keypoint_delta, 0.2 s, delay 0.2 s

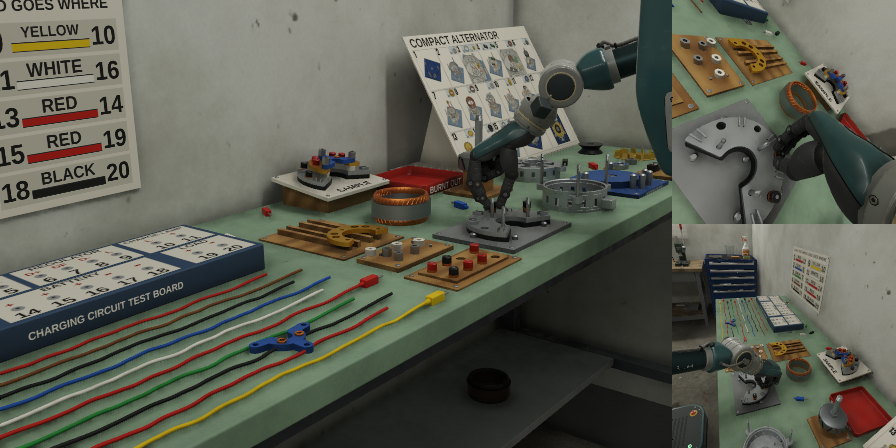R 253 332 1323, 0 100 0, -94 0 35, 7, tips 15 34 125, 24 54 126, 6 58 127, -10 43 56, -22 42 51. Base. Camera 368, -1 27 96, 100 4 0

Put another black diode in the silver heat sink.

R500501500513500495489500504t500493500i500511500m500509499r500498504l501498502 B500500500
